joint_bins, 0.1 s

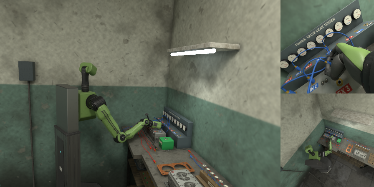R joints 22 19 90 -44 93, 701 -304 908, 82 40 -42, 44 -90 0, 0, tips 15 36 106, 19 56 109, 6 46 62, -10 44 55. Torso joints 636. Base. Camera -682 -1425 1513, 69 71 -16, 72 -69 5

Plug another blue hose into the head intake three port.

128 128 128 128 128 1 128 128 128 128 128 128 128 128 128 128 128 128 128 128 128 128
